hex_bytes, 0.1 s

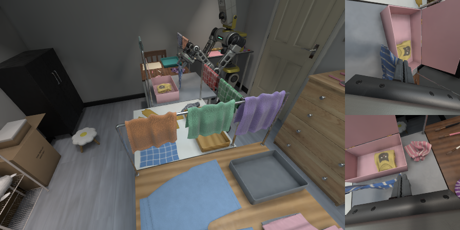R 27 567 1584, -63 77 -13, -20 1 98, 2. L 65 548 1396, -63 77 -12, -77 -60 19, 2. Base. Camera 1583, -4 64 77, 100 6 0

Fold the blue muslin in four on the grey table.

7A77FF80D7FA7DF800F947E77B38038217F1808F8F800800800
